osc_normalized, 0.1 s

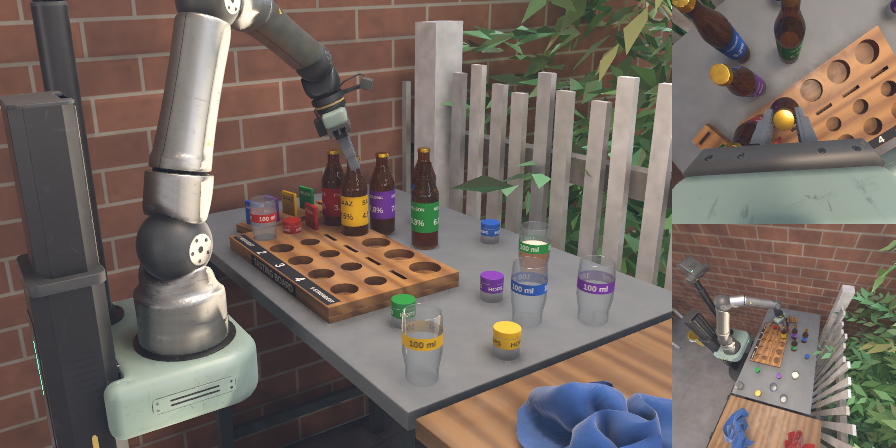R 500 216 188, 30 -17 -94, -50 -87 0, 30. Base. Camera -235 -1000 522, 47 83 -32, 86 -50 -3

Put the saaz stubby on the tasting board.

[0.000, 0.000, 0.000, 0.000, 0.000, 0.000, 0.18, 0.000, 0.000, 0.000]
